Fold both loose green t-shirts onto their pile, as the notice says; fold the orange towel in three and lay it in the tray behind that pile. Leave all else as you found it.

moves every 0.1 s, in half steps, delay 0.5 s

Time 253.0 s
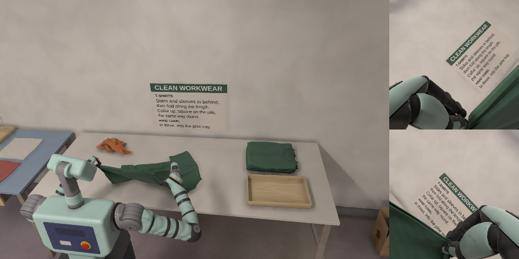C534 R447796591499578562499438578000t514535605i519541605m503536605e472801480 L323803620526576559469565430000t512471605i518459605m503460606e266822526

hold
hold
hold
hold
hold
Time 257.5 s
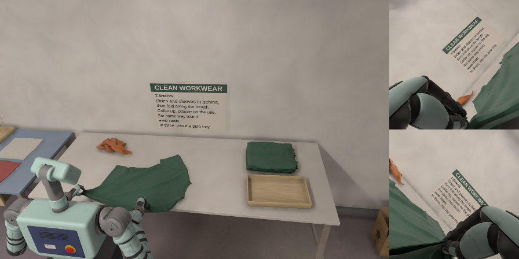C534 R406832560510579561512439578000t514535605i519541605m503536605e427829449 L304837595526577558468564430000t512471605i518459605m503460606e251829490

R500496500 L500498498498500500500
R504494502490502501500 L500498502488498505500
R508490506480502505500 L502496504475498511500
R508490508478500505500 L504498506469498512500
R508490508476500505500 L504498506469498512500
R508488508476500505500e509504551 L502498506469498512500
R508488508476500503500 L502498506469498512500
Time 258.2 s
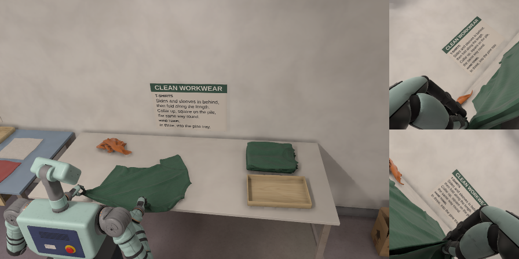C534 R406832560510580560512440579000t514535605i519541605m503536605e428829449 L304837595526578557468562428000t512471605i518459605m503460606e250829490

R508488506476500503500 L502496506469496512500
R508488506476500505500 L502498506469498514500
R508488506476500505500 L502498504469498514500
R508490508476500505500 L502498506469498512500
R508490508476500503500 L504498506469498512500
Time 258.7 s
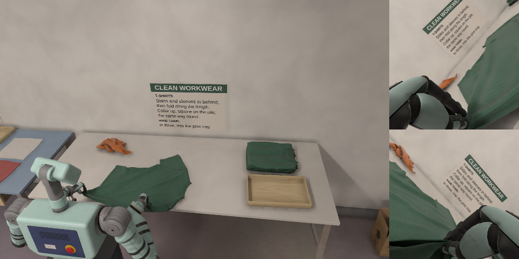C534 R409830563506592539515461591000t514535604i519541605m503537605e430830463 L304838596514594530464533413000t513470605i518459605m503460606e251827505

R508490506476500503500 L502500506469498514500
R506490506476500503500 L502500506469498514500
R508490508476502503500 L502500506469496512500
R508490508476502505500 L502500504469496512500
R508490506476500505500e477490557 L504500506469498512500
